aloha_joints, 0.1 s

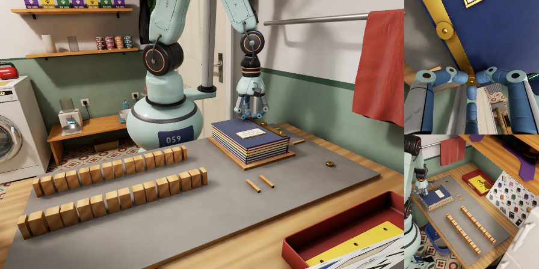R joints -42 12 136 -13 26 -165, 224 220 74, 0 0 -100, -79 -62 0, 14, tips 0 -15 132, 13 7 132, -13 8 132. Torso joints 256. Base. Camera 884 -243 363, -84 36 -40, 41 91 -4
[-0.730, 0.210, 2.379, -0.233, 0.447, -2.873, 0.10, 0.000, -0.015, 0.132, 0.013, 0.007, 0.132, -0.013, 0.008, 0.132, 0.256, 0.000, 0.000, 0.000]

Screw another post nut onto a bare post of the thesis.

[-0.731, 0.207, 2.380, -0.233, 0.449, -2.464, 0.00, 0.000, -0.007, 0.127, 0.001, 0.001, 0.123, -0.001, 0.000, 0.123, 0.257, 0.000, 0.000, 0.000]
